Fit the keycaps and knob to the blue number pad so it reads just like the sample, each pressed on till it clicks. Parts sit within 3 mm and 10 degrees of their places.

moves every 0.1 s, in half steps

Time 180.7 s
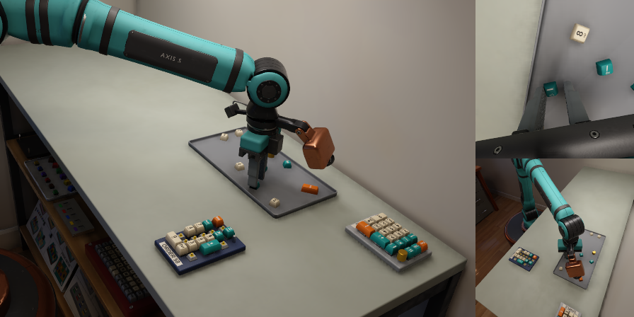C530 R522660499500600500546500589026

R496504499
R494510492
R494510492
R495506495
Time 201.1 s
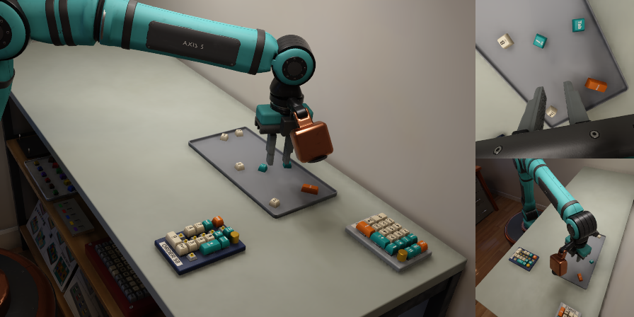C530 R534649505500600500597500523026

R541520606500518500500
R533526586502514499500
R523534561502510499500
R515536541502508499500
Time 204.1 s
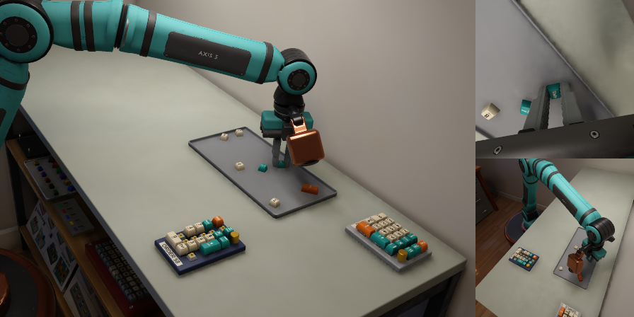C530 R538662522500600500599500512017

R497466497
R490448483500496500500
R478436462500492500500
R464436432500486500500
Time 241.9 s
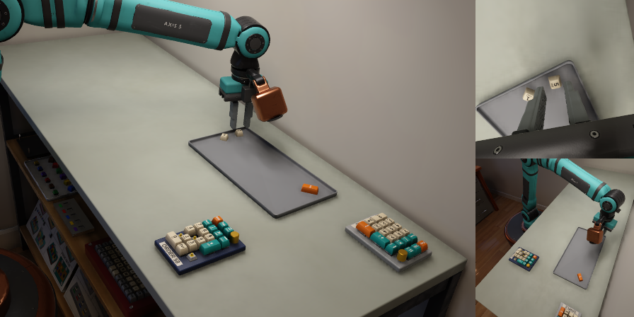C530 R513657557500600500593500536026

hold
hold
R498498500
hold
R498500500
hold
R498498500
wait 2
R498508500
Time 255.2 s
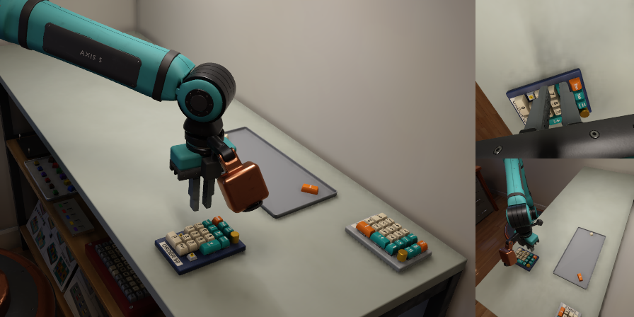C530 R494649460500600500589500545025

R517490672500542500500
R518494679500544500500
R518496679502544500500
R517498681502544499500
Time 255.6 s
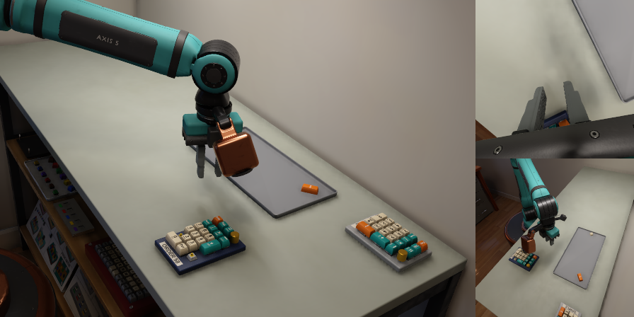C530 R496648484500600499597500526026

R517498681502544499500
R517500681502544500500
R517500681502544500500
R518502679502542500500
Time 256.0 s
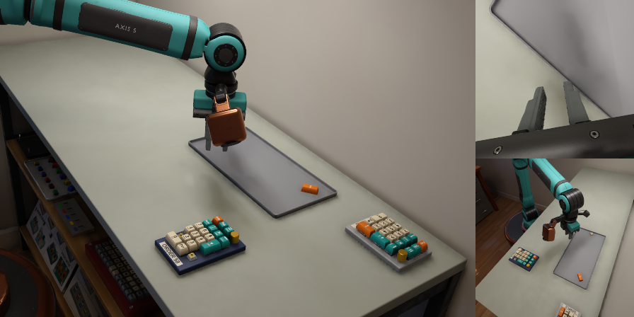C530 R500649515500600499600500499026

R518506669502540499500
R516514654502536500500
R513520628502532500500
R509528603502526500500
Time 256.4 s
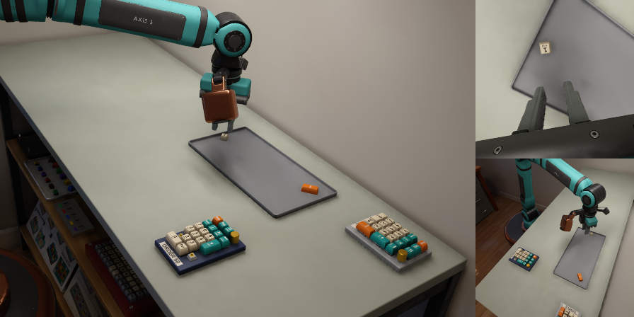C530 R502650540500600499598500479026

R507534574502518500500
R505536550500512498500
R502528527
R501516513
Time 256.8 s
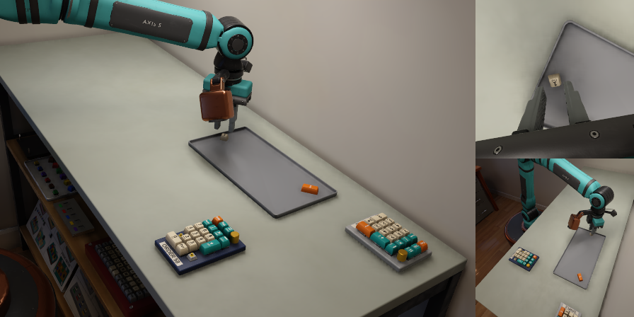C530 R503656550500600499596500470026

hold
hold
hold
hold
R498508500
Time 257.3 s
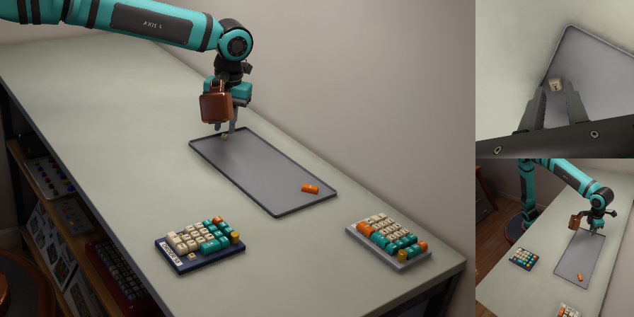C530 R504657551500600500595499470026

R498516500
R498520500
R500516498
R509508496
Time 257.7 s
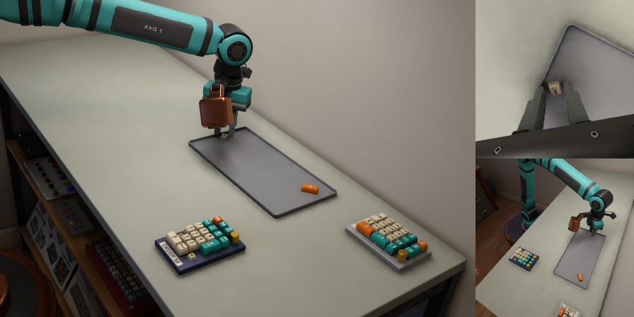C530 R504660550500600500595500470026

R518502494
R525498491
R527498490
R520498492
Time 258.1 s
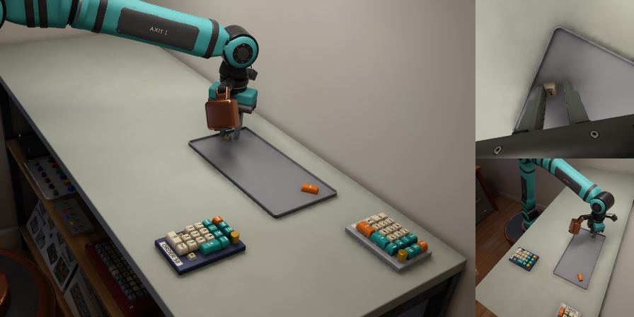C530 R508660549500600500595500470026

hold
R498504501
R489508504
R487510503
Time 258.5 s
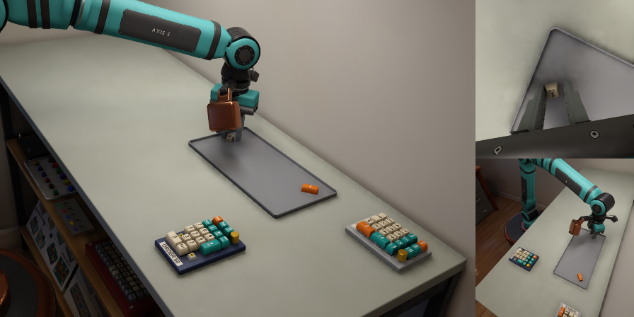C530 R508662549500600500595500470026

R491506502
hold
R498500501500500500474
hold
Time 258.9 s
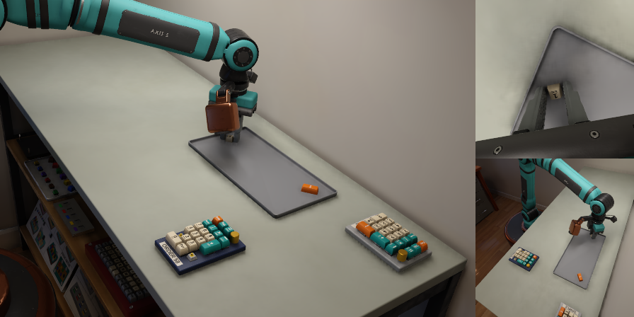C530 R507662549500600500595499470017

hold
R498498500
R498496500
R498482500
R497466495500498500500
R492448480500486500500
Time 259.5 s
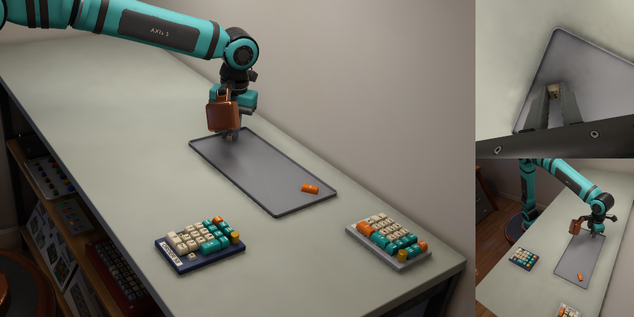C530 R507661549500600500595500470017

R488438456500470500500
R481438424500448500500
R474446393500428500500
R468458363500408500500
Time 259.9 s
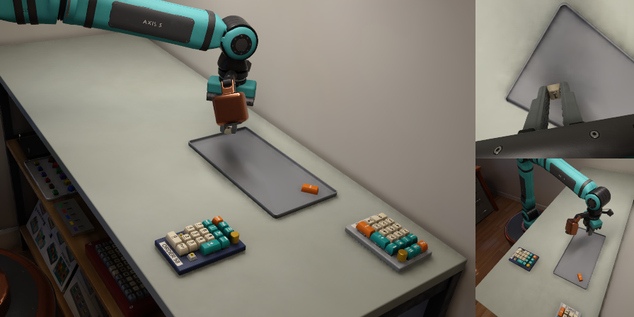C530 R505652540500600500600500493017

R465470344500394500500
R461482333500384500500
R460492328498380500500
R458496326498380500500
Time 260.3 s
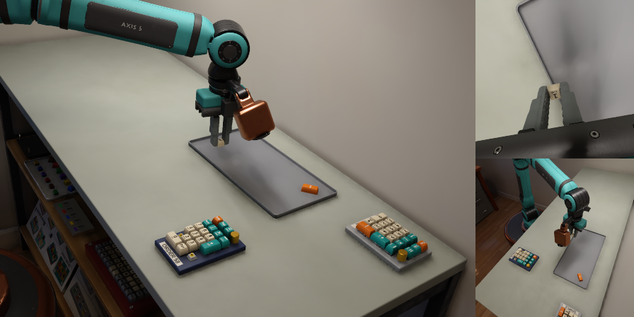C530 R500648515500600501587500550017

R458498326498380500500
R460498328498382500500
R459498330499382498500
R461498333499384498500
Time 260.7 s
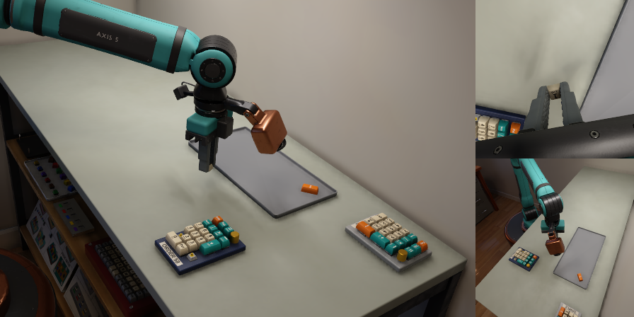C530 R494648488500600500539500592017

R460498335500384500500
R461500343498390500500
R464504354498398500500
R469506376498412500500
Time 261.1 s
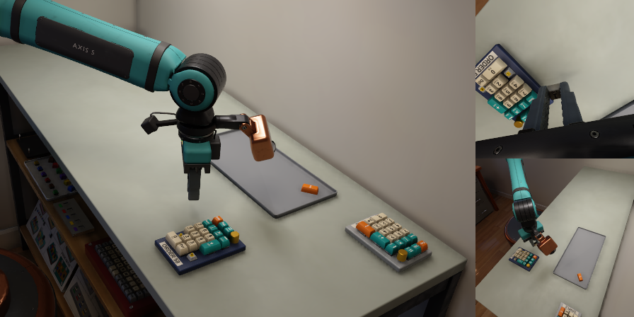C530 R489649462500600501479500598017

R475508398498428500500
R481512424500446502500
R486514447500462502500
R491512469
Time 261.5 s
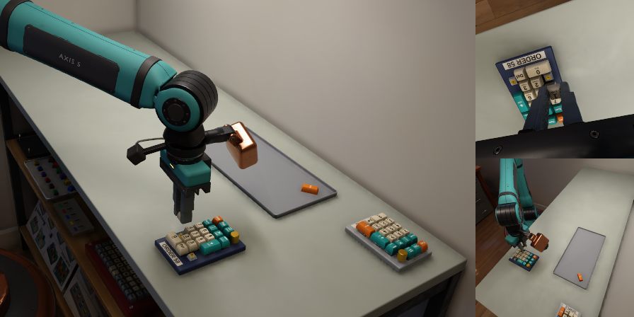C530 R486651448500600500447500585017

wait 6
R498496501
hold
hold
R498506501
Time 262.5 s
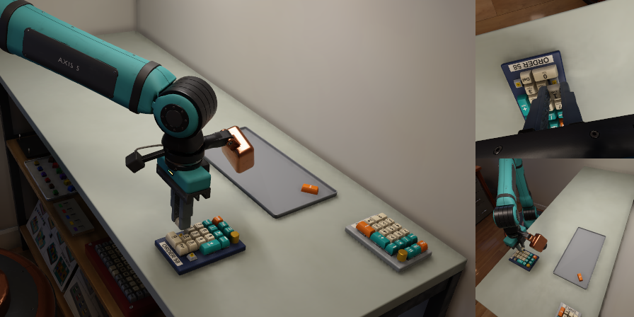C530 R485652446500600500444500583017

R498516500
R498524500
R498524500
R498520501
